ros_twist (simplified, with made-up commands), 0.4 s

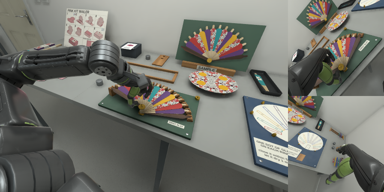R 440 -385 1163, 0 0 -100, 100 0 0, 96, tips 15 -12 123, 21 106 124, 4 106 125, -13 107 122, -28 104 102. L 372 263 930, 0 1 -100, -99 12 0, 22, tips 16 -21 107, 17 -73 107, 7 -44 74, -10 -41 64, -21 -39 59. Base. Head 35 40. Camera 90 49 1252, 63 44 -64, 58 -82 0

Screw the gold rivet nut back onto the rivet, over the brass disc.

right_twist: {linear: {x: 0.000, y: 0.000, z: 0.000}, angular: {x: 0.00, y: 0.00, z: 0.00}}
right_gripper: {position: 0.096}
right_thumb: {thumb_x: 0.000, thumb_y: 0.000, thumb_z: 0.000}
right_index: {index_x: 0.000, index_y: 0.000, index_z: 0.000}
right_middle: {middle_x: 0.000, middle_y: 0.000, middle_z: 0.000}
right_ring: {ring_x: 0.000, ring_y: 0.000, ring_z: 0.000}
right_little: {little_x: 0.000, little_y: 0.000, little_z: 0.000}
left_twist: {linear: {x: 0.001, y: 0.000, z: 0.027}, angular: {x: 0.00, y: 0.00, z: 0.00}}
left_gripper: {position: 0.022}
left_thumb: {thumb_x: 0.000, thumb_y: 0.000, thumb_z: 0.000}
left_index: {index_x: -0.002, index_y: 0.000, index_z: 0.003}
left_middle: {middle_x: 0.000, middle_y: 0.000, middle_z: 0.000}
left_ring: {ring_x: 0.000, ring_y: 0.003, ring_z: 0.003}
left_little: {little_x: 0.000, little_y: 0.000, little_z: 0.000}
cmd_vel: {linear: {x: 0.000, y: 0.000}, angular: {z: 0.000}}
head: {pan: 0.00, tilt: 0.00}
